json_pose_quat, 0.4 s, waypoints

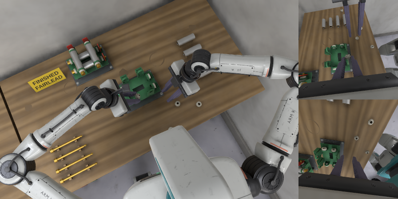R 417 -95 133, -6 39 -92, -99 -15 0, 35. L 444 37 145, 8 -49 -87, -99 -15 0, 23. Base. Camera 187 57 1128, 23 -7 -97, -32 -95 -1
{"right": {"position": [0.417, -0.095, 0.133], "rotation": [0.133, -0.744, 0.637, 0.154], "gripper": 0.035}, "left": {"position": [0.444, 0.037, 0.145], "rotation": [0.165, 0.733, -0.631, 0.194], "gripper": 0.023}, "base": [0.000, 0.000, 0.000]}

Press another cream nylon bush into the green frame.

{"right": {"position": [0.392, -0.142, 0.057], "rotation": [0.004, -0.759, 0.651, 0.005]}, "left": {"position": [0.463, 0.090, 0.115], "rotation": [0.026, 0.760, -0.649, 0.028], "gripper": 0.000}}
